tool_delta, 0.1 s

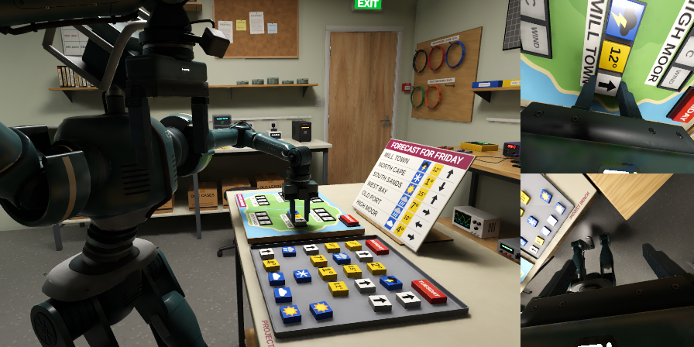R -117 67 455, 0 100 0, -40 0 -92, 110. L 123 389 1049, 0 100 0, 99 0 16, 35. Base. Camera 433, 0 22 98, 100 2 0

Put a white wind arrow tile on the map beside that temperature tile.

L500500502500500500492
